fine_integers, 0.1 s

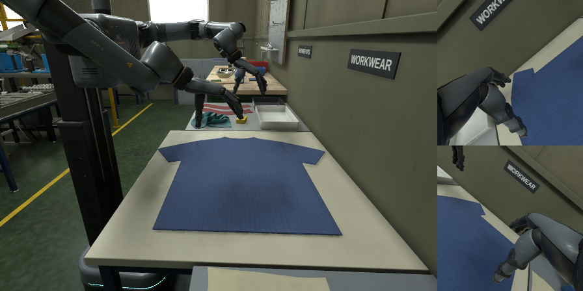R 515 -315 1061, 23 10 -97, 95 21 25, 96, tips 17 -13 122, 29 106 123, 6 107 125, -18 107 121. L 605 49 1068, 0 0 -100, -100 0 0, 96, tips 17 13 122, 29 -106 123, 6 -107 125, -18 -107 121. Base. Camera 591 -1012 1268, -10 92 -39, 99 10 -1
51512,-31496,106093,18707,23466,3376,9600,1686,-1274,12192,2906,10600,12348,560,10704,12460,-1797,10684,12107,60471,4859,106826,22215,-22212,0,9600,1684,1263,12196,2906,-10597,12349,560,-10689,12459,-1799,-10703,12099,0,0,0

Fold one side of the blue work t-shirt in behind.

53501,-31614,105708,18392,22733,4018,9600,1682,-1267,12195,2905,10593,12350,560,10697,12462,-1797,10676,12109,60454,4834,106878,22212,-22219,4,9600,1684,1263,12196,2906,-10597,12349,560,-10689,12459,-1799,-10703,12099,-1,-1,-1
